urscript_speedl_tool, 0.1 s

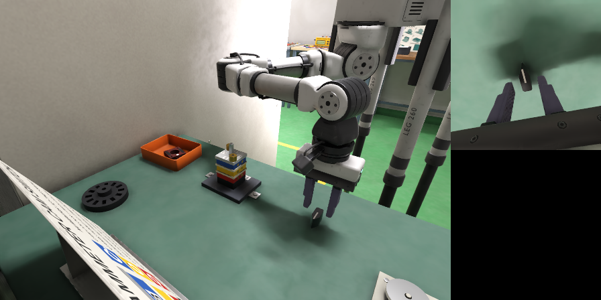R 188 347 403, 0 100 1, -78 -1 62, 36. Base. Camera 390, -1 47 88, 100 1 0

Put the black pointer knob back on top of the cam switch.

speedl(in_tool([0.000, 0.000, 0.060, 0.00, 0.00, 0.00]), a=5)
rq_move(170)
set_base([0.000, 0.000, 0.00])
